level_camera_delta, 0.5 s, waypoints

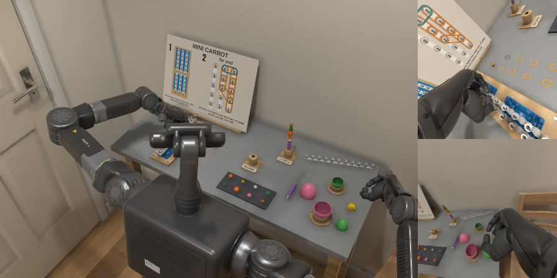R 383 911 742, -51 71 49, 69 0 72, 0, tips 18 36 106, 19 58 107, 6 43 75, -10 40 66, -22 39 60. L -179 1087 1195, -3 100 -3, -89 -4 -45, 0, tips 18 -35 106, 20 -55 108, 7 -45 63, -10 -43 56, -22 -42 51. Base. Camera 1132, -4 69 73, 100 5 0

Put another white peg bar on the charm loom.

R500500500500500500500t500500500i500500500m500500500r500500500 L500508499499500500499t501492496i500507496m500500501r500501500l500500500
